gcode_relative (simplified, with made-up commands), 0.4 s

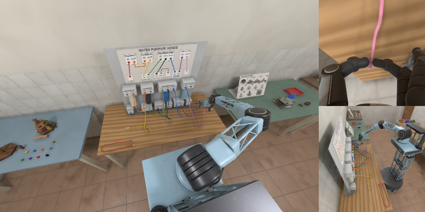R 681 -597 853, 36 -8 -93, 40 91 8, 7, tips 0 -19 158, 30 108 170, 0 12 160, -30 101 174. Base. Head -16 50. Camera 14 181 1888, 62 -18 -77, -28 -96 0

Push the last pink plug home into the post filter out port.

G91 G1 X-5.2 Y42.9 Z97.9 A5.2 B1.8 C6.0 S0.0
M100 (thumb) 0.0 1.9 -1.8
M100 (index) 0.0 -5.8 3.3
M100 (middle) 0.0 -1.2 -1.5
M100 (ring) 0.0 -5.0 1.7
